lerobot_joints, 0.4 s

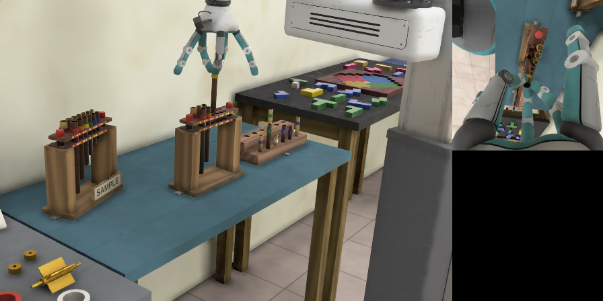R joints -13 34 120 0 26 41, 496 97 914, 0 0 -100, 88 -47 0, 8, tips 0 -12 146, 93 -30 144, 7 9 146, -7 10 146, -90 -30 145. Torso joints 770. Base. Camera -609 1001 1223, 71 -61 -34, -64 -77 5
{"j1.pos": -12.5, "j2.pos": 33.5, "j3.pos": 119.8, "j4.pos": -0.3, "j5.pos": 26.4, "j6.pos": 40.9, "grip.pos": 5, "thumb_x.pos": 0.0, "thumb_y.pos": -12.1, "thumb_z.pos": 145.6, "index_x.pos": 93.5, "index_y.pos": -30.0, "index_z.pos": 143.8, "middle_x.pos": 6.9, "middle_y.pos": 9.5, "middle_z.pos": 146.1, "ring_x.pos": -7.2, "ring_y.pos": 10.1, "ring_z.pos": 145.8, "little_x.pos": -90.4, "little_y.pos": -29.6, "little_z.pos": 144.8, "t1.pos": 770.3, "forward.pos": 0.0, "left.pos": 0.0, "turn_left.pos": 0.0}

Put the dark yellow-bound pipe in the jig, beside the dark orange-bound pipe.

{"j1.pos": -12.6, "j2.pos": 35.1, "j3.pos": 119.3, "j4.pos": -0.3, "j5.pos": 25.3, "j6.pos": 40.9, "grip.pos": 0, "thumb_x.pos": 0.0, "thumb_y.pos": 0.1, "thumb_z.pos": 138.3, "index_x.pos": 93.4, "index_y.pos": -30.0, "index_z.pos": 143.9, "middle_x.pos": -0.3, "middle_y.pos": -0.4, "middle_z.pos": 139.2, "ring_x.pos": -0.3, "ring_y.pos": 0.2, "ring_z.pos": 138.8, "little_x.pos": -90.0, "little_y.pos": -29.6, "little_z.pos": 145.0, "t1.pos": 770.3, "forward.pos": 0.0, "left.pos": 0.0, "turn_left.pos": 0.0}
